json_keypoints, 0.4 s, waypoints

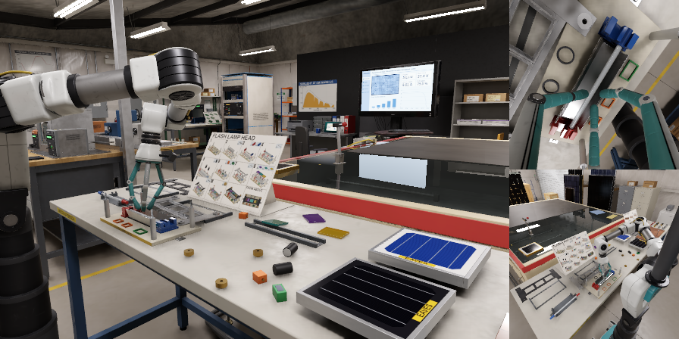R 350 -98 64, -19 -2 -98, -97 -15 19, 22, tips 0 -18 199, 15 9 199, -15 9 200. Base. Camera -7 -1174 374, 59 79 -18, 80 -60 -2
{"arm": {"points": [372.6, -95.2, 182.0, 370.6, -94.9, 60.1, 329.6, -101.3, 68.1], "thumb": [0.0, -17.8, 199.1], "index": [15.1, 8.9, 199.3], "middle": [-14.9, 8.7, 199.6]}, "base": [0.0, 0.0, 0.000]}

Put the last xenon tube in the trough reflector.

{"arm": {"points": [379.2, 49.8, 234.6, 381.7, 50.5, 111.8, 331.2, 42.4, 121.8], "thumb": [0.0, -22.6, 199.1], "index": [19.2, 11.4, 199.3], "middle": [-19.6, 10.9, 199.6]}}
